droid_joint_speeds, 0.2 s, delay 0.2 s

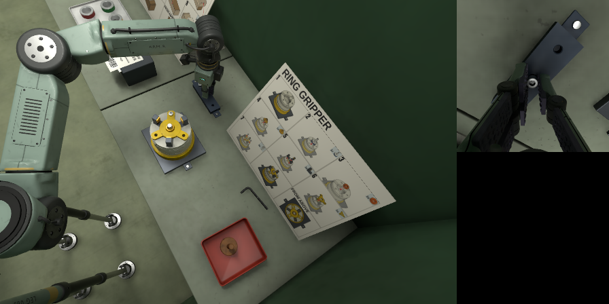R joints -67 107 95 82 -108 -88 32, 749 254 40, 0 0 -100, -70 -71 0, 11. Torso joints 614. Base. Camera 537 -190 760, 24 27 -93, 90 -42 11

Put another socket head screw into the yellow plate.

[0.00, 0.06, -0.09, -0.05, -0.05, -0.11, 0.02, 1.00, 0.000, 0.000, 0.000, 0.00]
